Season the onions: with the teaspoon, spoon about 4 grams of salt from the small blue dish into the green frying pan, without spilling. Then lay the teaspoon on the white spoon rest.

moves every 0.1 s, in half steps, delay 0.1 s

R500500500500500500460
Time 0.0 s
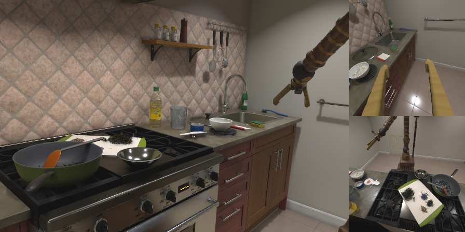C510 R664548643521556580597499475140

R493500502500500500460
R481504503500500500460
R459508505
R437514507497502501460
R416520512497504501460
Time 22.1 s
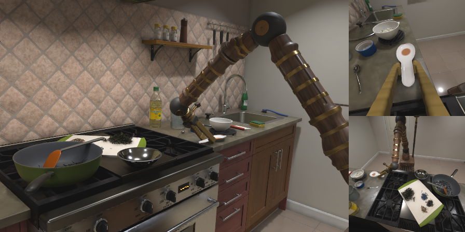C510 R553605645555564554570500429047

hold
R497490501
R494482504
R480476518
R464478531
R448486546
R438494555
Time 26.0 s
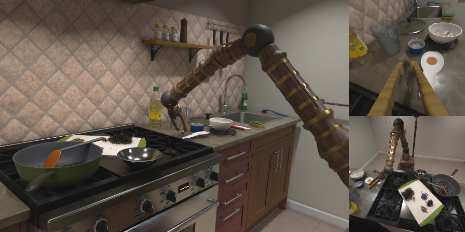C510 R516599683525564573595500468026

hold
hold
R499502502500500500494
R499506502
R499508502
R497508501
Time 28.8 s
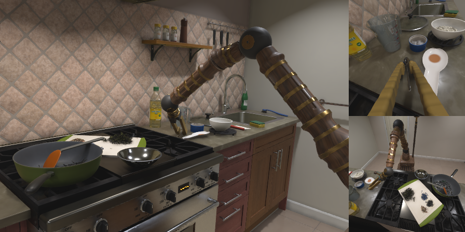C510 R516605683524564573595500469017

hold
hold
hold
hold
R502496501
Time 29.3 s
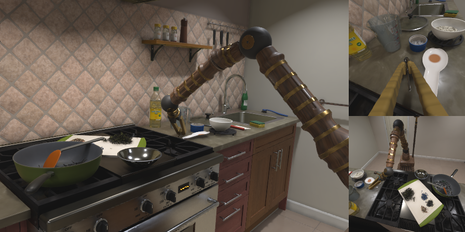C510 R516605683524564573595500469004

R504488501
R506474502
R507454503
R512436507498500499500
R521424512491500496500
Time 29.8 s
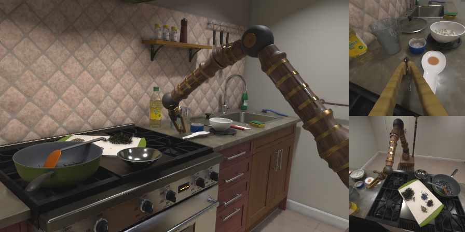C510 R517601683524564573595500469004

R529424518483502493500
R536442523471500491500
R542462525462498492500
R538476524460492497500
R534480522461488502500
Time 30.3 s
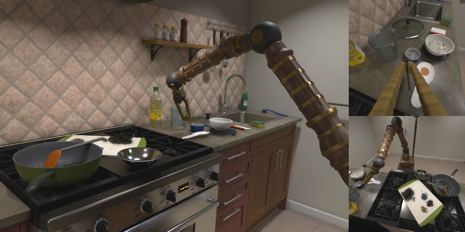C510 R525583689527576559595488471004

R533482519461484506500
R533484519462482509500
R531484521465480512500
R527486519466476515500
R525488518469476518500
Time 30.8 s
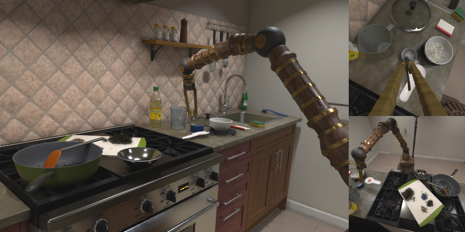C510 R534579694516594532599487490004

R523500518470478516500
R518520515471484512500
R509534510476490508500
R503534508481496503500
R500522504489498500500
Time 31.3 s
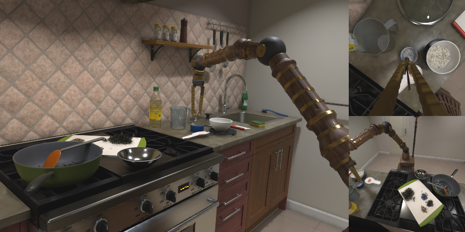C510 R538580698501600509600499508004

R501510503
R500502500
hold
hold
R503516499
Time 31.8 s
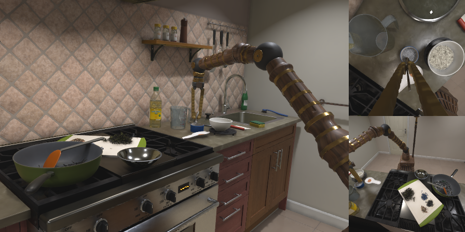C510 R538584699500600502600500509004

R503534499
R501542503498500499500
R498538506496500500500
R497528507
R497516512500500500500
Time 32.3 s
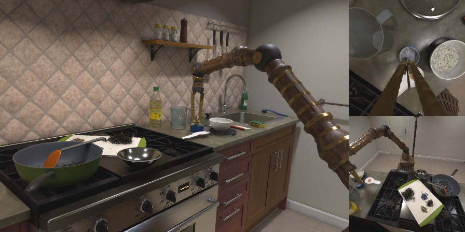C510 R539591699500600501600500509004

R497508518503500499500
R497504525504500500500
R499500525506500500500
R502500522508500501500
R505496510521502502500
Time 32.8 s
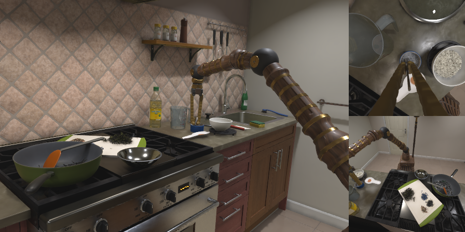C510 R538595704500600503600499509004

R509492495531500504500
R514486475525500503500
R521492468506500500500
R520498476492500499500
R513502488482500497500
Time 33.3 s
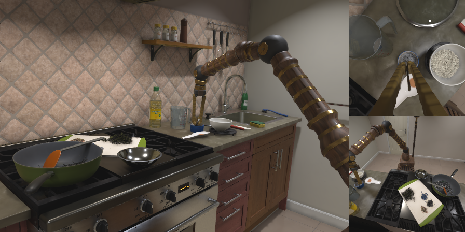C510 R541593702498598519600500509004

R505506504477500498500
R499506514479500498500
R498508521492500499500
R498506521504500500500
R500504517518500503500
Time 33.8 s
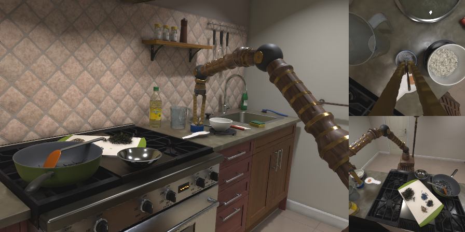C510 R542595703500600504600500509004

R497506512525500503500
R498500506523500502500
R499500502516500502500
R501494498516500502500
R500492494521500502500
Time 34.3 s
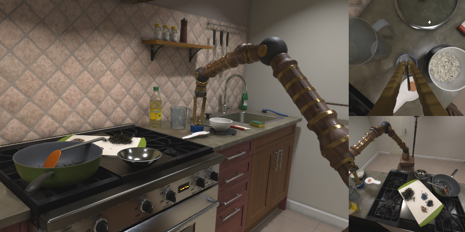C510 R542596706498598519600500509004

R501488492528500500500
R503490493533500502500
R503490493538500502500
R502490490542500503500
R500492489537500504500
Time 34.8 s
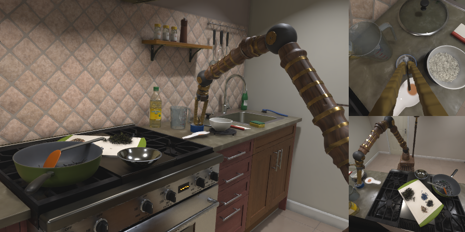C510 R543594705496589545600500509004

R499494491529500503500
R500494494523500501500
R502492494523500501500
R502494494521500502500
R502496494521502502500
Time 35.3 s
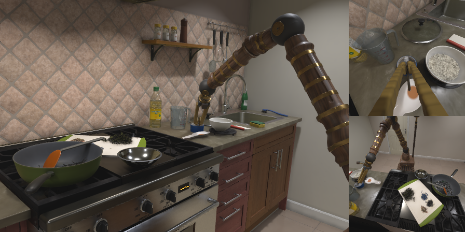C510 R543592702494573568600500509004

R500494494521502502500
R500492494521500502500
R500492494521500502500
R501494496521500502500
R501494496521500502500
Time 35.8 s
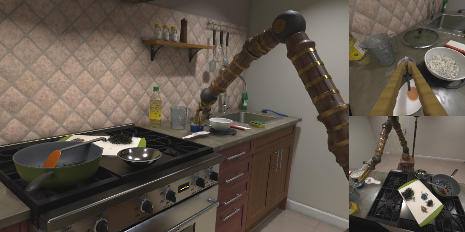C510 R543591701493559580600500509004

R501494496521500502500
R497492497518500503500
R496496499512500503500
hold
hold
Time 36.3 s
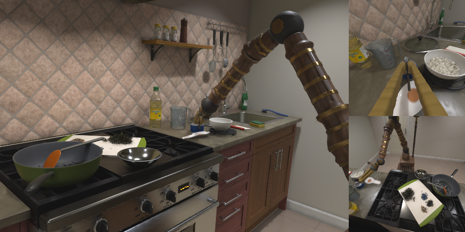C510 R543590700492546588600500509004

hold
hold
hold
R501498498
R495492491
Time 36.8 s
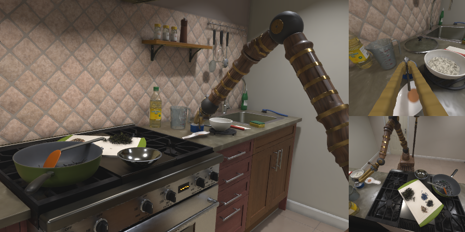C510 R543590700492545589600500509004

R488484480
R478470463498498499500
R468458449498496499500
R458448432500496500500
R452442421500496500500
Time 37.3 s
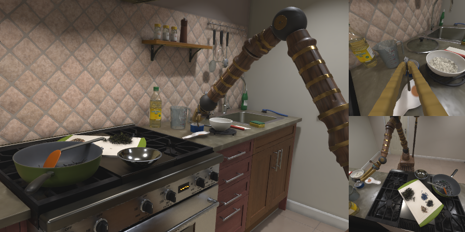C510 R538584692491545589599500510004

R447448415498496499500
R444456412498494499500
R441466408
R440474406499494502500
R441484404
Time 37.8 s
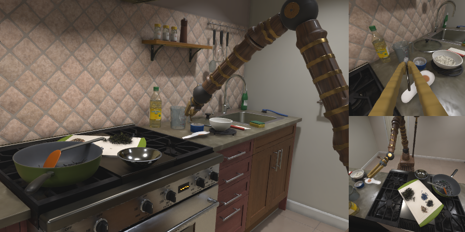C510 R524571669488545588599500514004

R441492404498494499500
R440496406
R440498406498496499500
R439498403497494501500
R439496403497494501500
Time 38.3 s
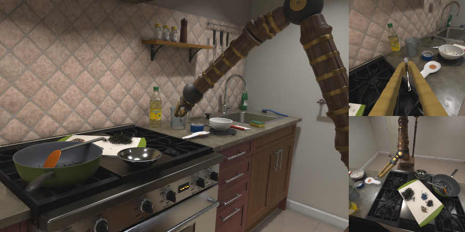C510 R508569643485546588598500517004

R441496404497494501500
R440498406
R438498405498496499500
R439498403498494499500
R439496403
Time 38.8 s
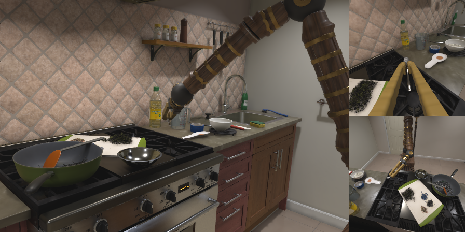C510 R492568617481546587598500521004

R440496406497494501500
R440498406498494499500
R439496403498494499500
R439496403
R438498405497496501500
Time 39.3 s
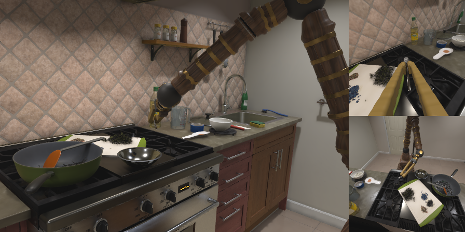C510 R475568591478547585597500526004

R440498406498494499500
R438496405498494499500
R439496403497494501500
R439498403499494502500
R440496406500494500500
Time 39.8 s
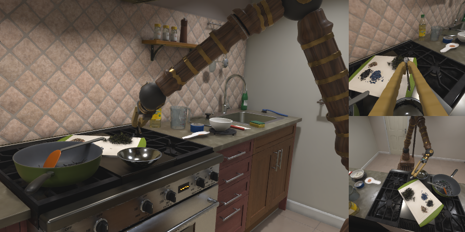C510 R459567565475548584596500529004

R440498406498494499500
R439496403
R439496403497494501500
R438498405
R438498405500494500500
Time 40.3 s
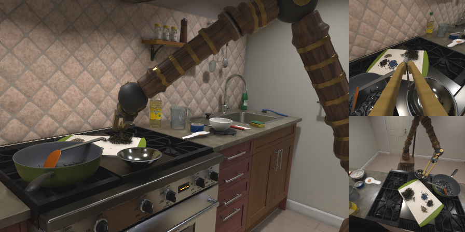C510 R443566539471549582594500533004

R439496403500494500500
R441498404497494501500
R439498403496494500500
R438502405493494502500
R438508405487494501500
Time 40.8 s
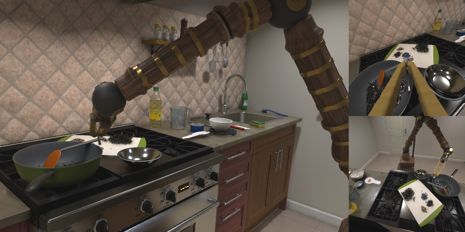C510 R427566513468550580593500537004

R439512403480494501500
R439518403472494500500
R440520406468492500500
R447520417468494500500
R452518430472496500500
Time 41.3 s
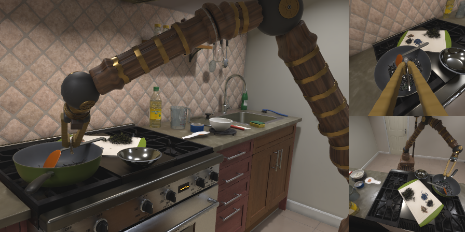C510 R411570487466565568592507540004

R466512450480496501500
R479506470487496501500
R492502486493498502500
hold
hold
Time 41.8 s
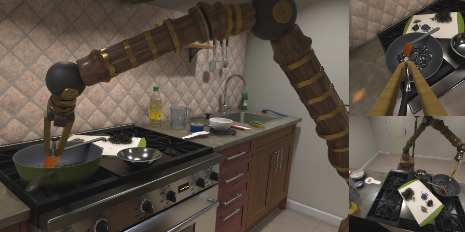C510 R403572475464575556591513540004

hold
hold
hold
R499500502
hold
hold
